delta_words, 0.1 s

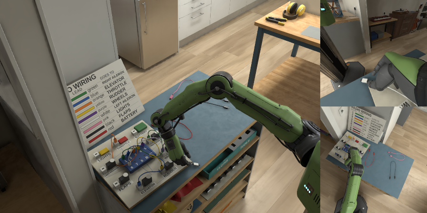R 79 1015 812, 53 84 11, -2 14 -99, 8, tips 15 30 124, 15 63 125, 6 43 74, -10 40 66. Base. Camera 1941, -3 66 75, 100 4 0

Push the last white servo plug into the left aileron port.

R right 5 down 5 away 1 tipnear 1 open 1t500500500i499501500m500500500r500500501 B500500500
